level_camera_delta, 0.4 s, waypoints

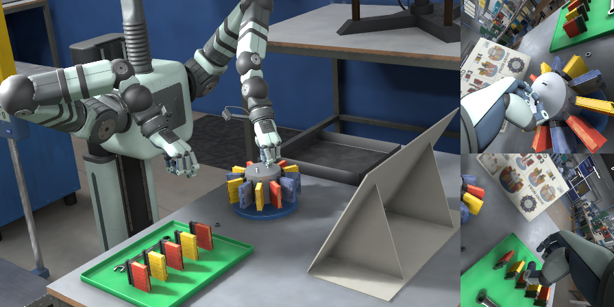R -164 603 1398, 2 100 0, 77 -2 -64, 13, tips 14 21 90, 14 58 91, 5 36 62, -8 34 55. L 32 680 1601, 1 100 1, -26 -1 97, 2, tips 15 -30 89, 15 -51 91, 6 -37 53, -8 -34 48. Base. Camera 784, -3 37 93, 100 9 0

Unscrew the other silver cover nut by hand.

R500500500500500500501t500500500i500500501m500500500r500500500 L499499499499402499499t500499500i500503499m500499500r499498500 B500500500
